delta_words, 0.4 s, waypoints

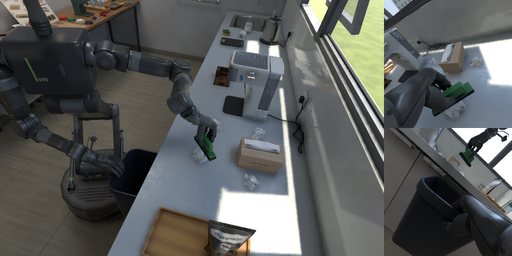R -296 907 628, 42 90 -7, 90 -43 -10, 1, tips 16 38 124, 23 54 125, 5 52 125, -12 52 120, -27 61 108. L 106 642 607, 9 98 -19, -93 1 -37, 13, tips 15 -29 125, 23 -57 126, 4 -57 126, -12 -55 120, -27 -54 109. Base. Camera 1583, 5 68 73, 100 -7 0

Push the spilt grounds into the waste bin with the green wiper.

R left 1 up 2 near 4 tipright 1 close 1t505532485i498487494m500493496r500494498l500500500 L right 30 down 17 away 17 ccw 17 close 13t503473490i497520491m500502499r500504498l500501500 B500500500
